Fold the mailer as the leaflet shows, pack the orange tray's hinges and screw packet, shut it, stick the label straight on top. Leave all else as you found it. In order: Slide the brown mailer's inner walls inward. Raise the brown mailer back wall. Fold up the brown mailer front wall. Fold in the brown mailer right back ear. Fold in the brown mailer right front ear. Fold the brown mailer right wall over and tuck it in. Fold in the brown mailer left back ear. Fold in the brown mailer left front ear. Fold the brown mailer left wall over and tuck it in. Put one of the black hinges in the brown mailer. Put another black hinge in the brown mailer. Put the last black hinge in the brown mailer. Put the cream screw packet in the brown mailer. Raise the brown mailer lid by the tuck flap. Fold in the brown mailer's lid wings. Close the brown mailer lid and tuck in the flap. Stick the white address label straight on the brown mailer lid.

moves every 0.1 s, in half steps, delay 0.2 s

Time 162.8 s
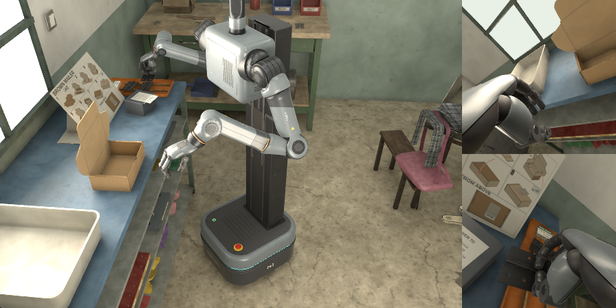C537 R381749749500600500405500531000t516536607i524553610m506545564r486543556e487732736 L442738545481598493593520531029t516476624i526431624m506430624r485430621e551735574

R458498403498498501500
R463500402
R470500399
R479500398
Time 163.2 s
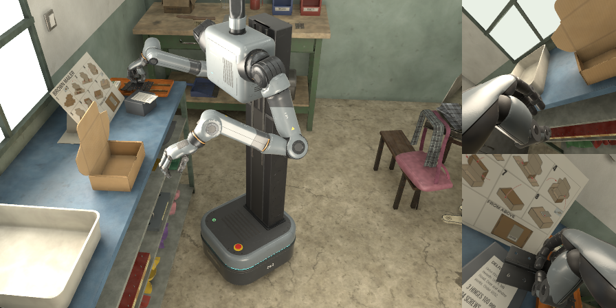C537 R371749727500600500405500530000t516536607i524553610m506545564r486543556e475737732 L442738545481598493593520531029t516476624i526431624m506430624r485430621e551735574

R490498396
R496498394
R501500395499498498500e463512470
R509500395
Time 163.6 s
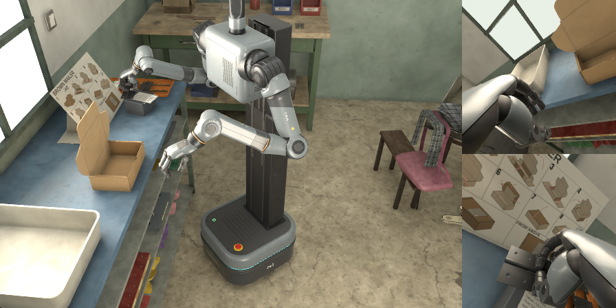C537 R367749705500600500405500530000t516536607i524553610m506545564r486543556e466741725 L442738545481598493593520531029t516476624i526431624m506430624r485430621e551735574

R518498398
R528500402498498501500
R539500404t504511494i499488491
R547498405e493508464
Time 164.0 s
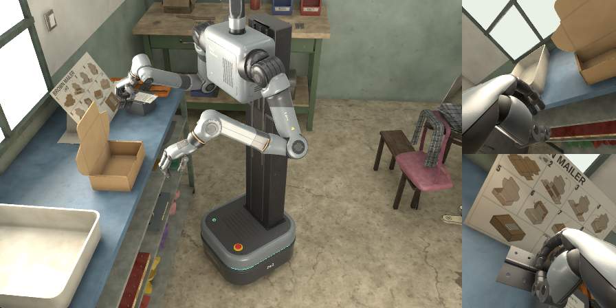C537 R369749684500600500405500530000t516536607i524553610m506545564r486543556e460743719 L442738545481598493593520531029t516476624i526431624m506430624r485430621e551735574

R545498406
R540500405
R528500399
R517500394499498498500
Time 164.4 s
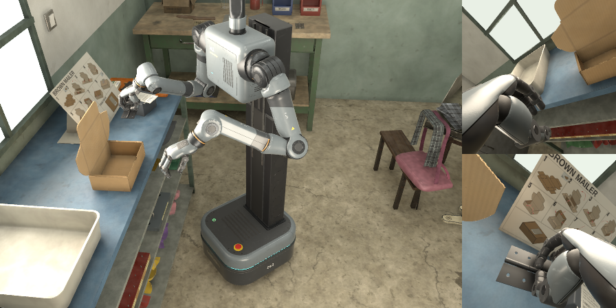C537 R379749663499600500404499529000t516536607i524553610m506545564r486543556e459745711 L442737545481598493593520531029t516476624i526431624m506430624r485430621e551735574

R507502393
R499504395e462494429
R493504396e461488428
R490504396e466484424
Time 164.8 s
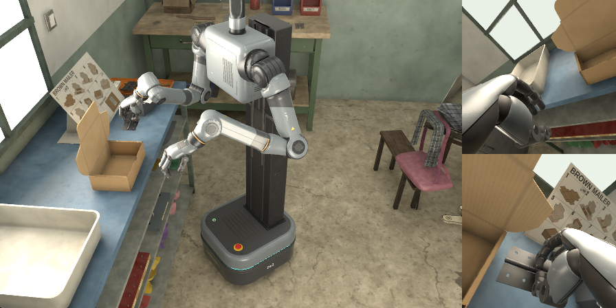C537 R383749640500600500404500528000t516536607i524553610m506545564r486543556e453745696 L442738545481598493593520531029t516476624i526431624m506430624r485430621e551735574

R489504394e470478424
R489506394e469472426
R489506394e456466435
R488506397e453462438
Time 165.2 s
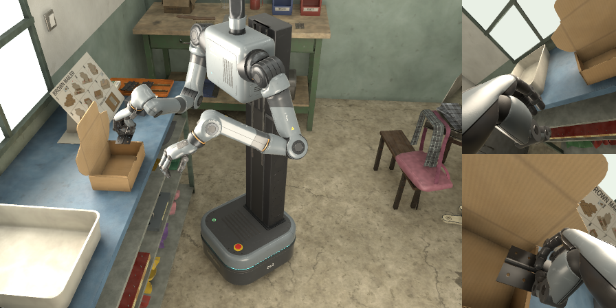C537 R381750617500600500404500529000t516536607i524553610m506545564r486543556e445742679 L442737545481598493593520531029t516476624i526431624m506430624r485430621e551735574

R488514407t505511495e455460448
R491528419e459462460
R493554447e472478480
R495578472e492496496
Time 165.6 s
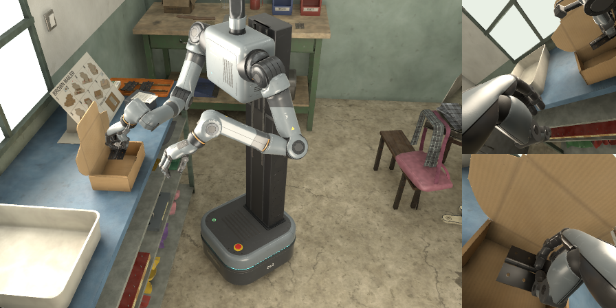C537 R378752594500600501404500528000t516536607i524553610m506545564r486543556e436733666 L442738545481598493593520531029t516476624i526431624m506430624r485430621e551735574

R498594489e506506505
R500596500
R501580504
R499556503
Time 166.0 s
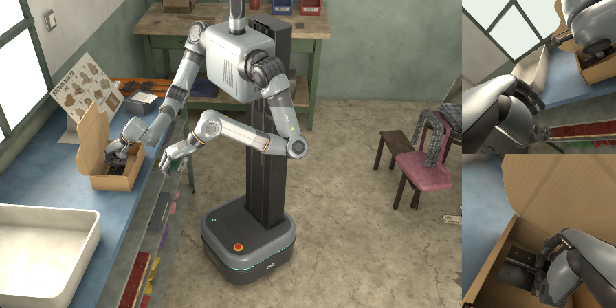C537 R377771586500600500404500529000t516536608i524553610m506545564r486543556e434731663 L442737545481598493593520531029t516476624i526431624m506430624r485430621e551735574

R501528502
hold
hold
R499504503
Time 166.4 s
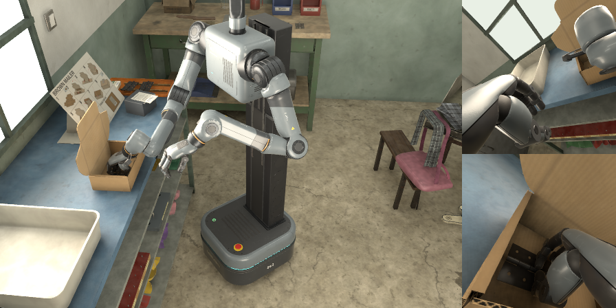C537 R377780586499600499404500529000t517536608i524553610m506545564r486543556e435732663 L442737545481598493593520531029t516476624i526431624m506430624r485430621e551735574

R499504503502500499500t503509496i499491493
Rt501503499i500497498
Rt500499500i500501500
R499502503t500498500
Rt500497500i500502500
Rt500497500i500503500
R500498500t500494500i501509500m500500502r500499502
R500478500t500489501i501514500m500499505r500499505
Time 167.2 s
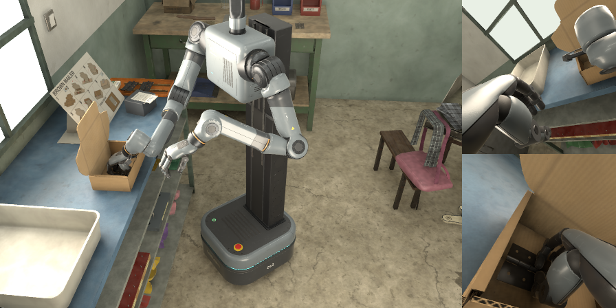C537 R377780586500600500404500528000t517534607i525554609m506545564r486543556e435732663 L442738545481598493593520531029t516476624i526431624m506430624r485430621e551735574

R501454502t500491501m500500506r500498506
R501426504t500498500i500504500m500500506r500498506
R500408507m500500506r500499505
R500406514r500500504
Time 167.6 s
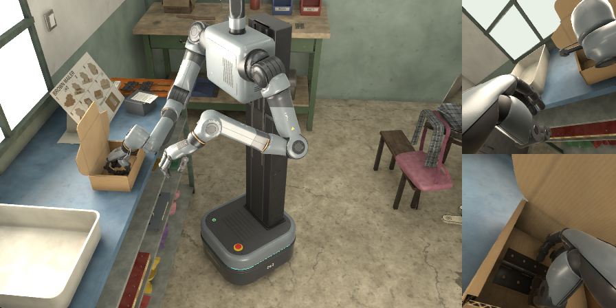C537 R377771586500600500404500528015t517524608i526567609m506544570r487540563e434732664 L442738545481598493593520531029t516476624i526431624m506430624r485430621e551735574

R502416528e485498510
R507440553m500500501e490514536
R509466581
R511484599
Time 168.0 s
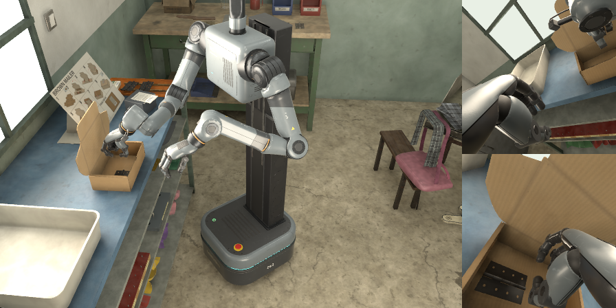C537 R378753593500600499404500528012t517527608i526566609m506544574r487540566e432732667 L442738545481598494593520531029t516476624i526431624m506430624r485430621e551735574

R513492605m500500501
R512496608
R514496609
R512496608e523516588
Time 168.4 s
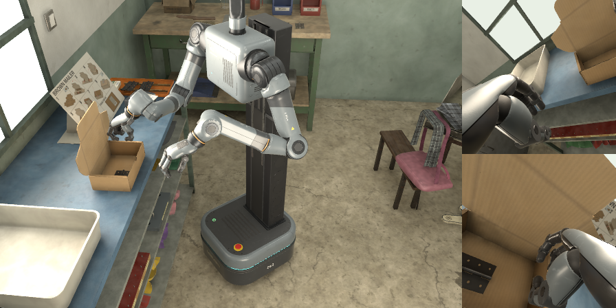C537 R381750615500600499404500528012t517527608i526566609m506544575r487540566e436740685 L442737545481598493593520531029t516476624i526431624m506430624r485430621e551736574

R510496607
R506496609
R503498607
R493500604
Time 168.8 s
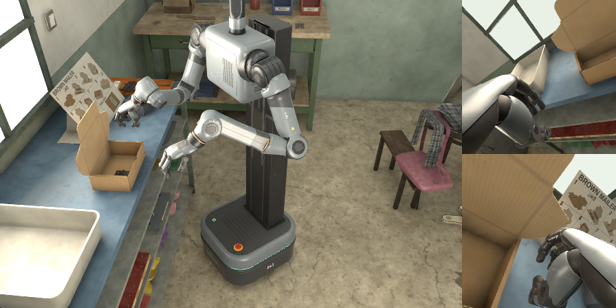C537 R383749636500600499404500528012t517527608i526566609m506544575r487540566e441742699 L442738545481598493593520531029t516476624i526431624m506430624r485430621e551735574

R483500603e532488580
R470500602e526482574
R460500597
R456500595
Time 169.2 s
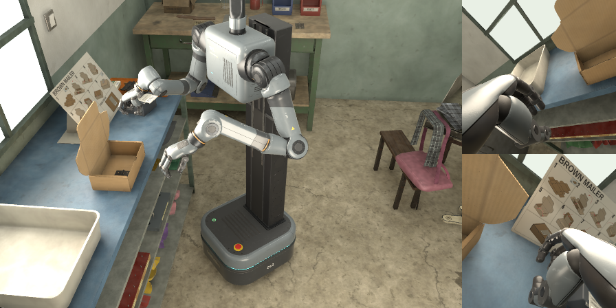C537 R379749662500600499404500528012t517527608i526566609m506544575r487540566e450740722 L442738545481598493593520531029t516476624i526431624m506430624r485430621e551735574

R456500595501502502500
R461500596
R470500598e528480544
R482500602500502500500e535478544
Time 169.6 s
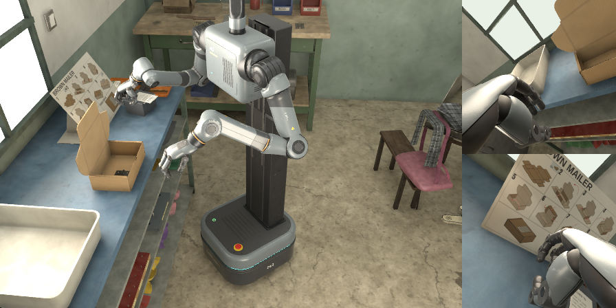C537 R371749681500600499404500529012t517527608i526566609m506544575r487540566e454738729 L442738545481598493593520531029t516476624i526431624m506430624r485430621e551735574

R491500605
R498498608501502502500
R504500606
R512500603
